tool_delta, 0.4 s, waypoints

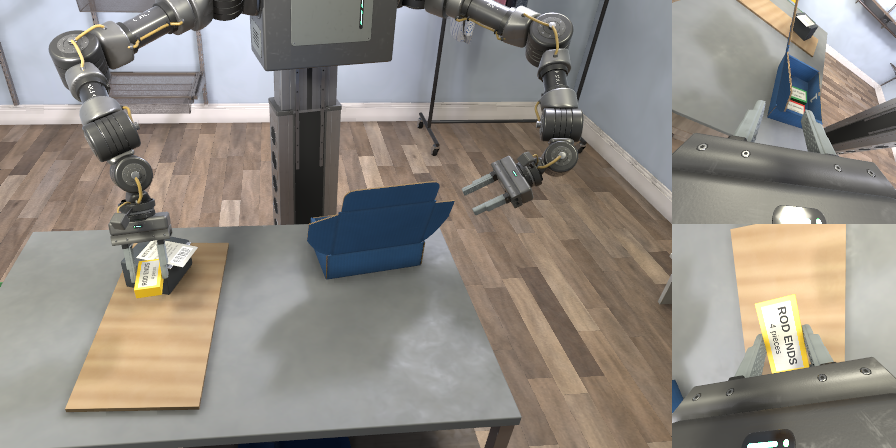R -355 742 862, 12 93 -36, -98 6 -19, 49. L 342 676 1079, -87 49 -10, -26 -26 93, 52. Base. Camera 876, 2 57 82, 100 -4 0

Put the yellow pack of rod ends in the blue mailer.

R409366476520503475498 L500500500500500500500
